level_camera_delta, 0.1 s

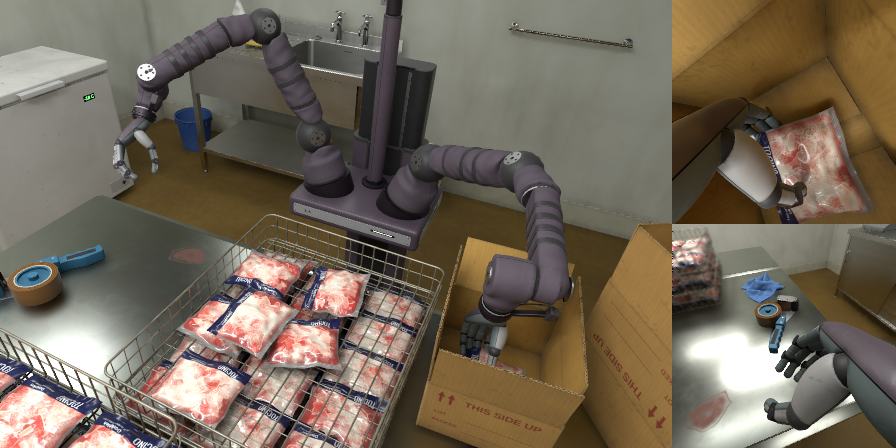R -497 666 1132, 37 80 -46, -86 11 -50, 38, tips 15 16 139, 21 68 140, 4 69 140, -13 69 136, -28 71 121. L 348 794 607, -9 88 -46, -18 -47 -87, 59, tips 15 -7 139, 20 -82 140, 4 -80 140, -12 -79 136, -28 -81 121. Camera 846, 3 58 81, 100 -5 0

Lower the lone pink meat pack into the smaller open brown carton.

R500500500500500500500t500500500i500500500m500499500r500500500l500500500 L502496511509500498508t500505500i501498501m500494500r500496500l500495500
